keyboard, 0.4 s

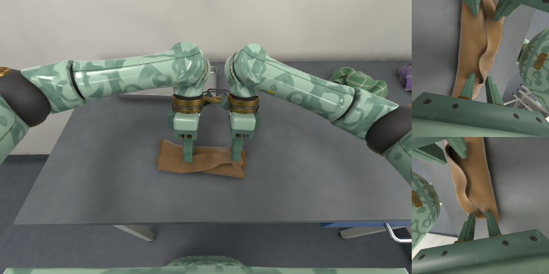R 77 419 245, -4 91 -42, 6 42 91, 24. L -43 411 236, -4 91 -42, -5 -42 -90, 24. Base. Head 0 55. Camera 1317, 0 82 57, 100 0 0

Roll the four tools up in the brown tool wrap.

R> f2 s2 L> f1 s1
